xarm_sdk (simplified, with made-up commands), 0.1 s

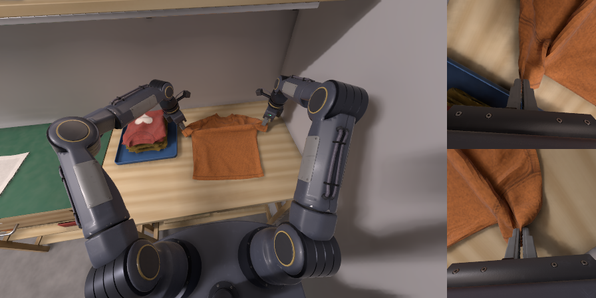R 617 -286 841, 9 15 -98, 85 -52 -1, 4. L 628 122 851, 8 -15 -98, -88 -48 0, 2. Base. Head -7 54. Camera 46 -9 1451, 58 -7 -81, -12 -99 0
right.set_servo_cartesian([616.8, -285.9, 840.7, -179.7, -10.2, 58.5])
right.set_gripper_position(33)
left.set_servo_cartesian([627.6, 122.2, 851.2, 179.9, -10.1, -61.2])
left.set_gripper_position(19)
base.move(0.0, 0.0, 0.0)
head.move(-6.8, 54.4)

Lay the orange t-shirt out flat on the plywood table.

right.set_servo_cartesian([617.4, -289.1, 831.8, -179.8, -10.2, 58.5])
right.set_gripper_position(44)
left.set_servo_cartesian([627.3, 119.1, 838.4, 179.9, -10.1, -61.2])
left.set_gripper_position(0)
base.move(0.1, 0.0, 0.0)
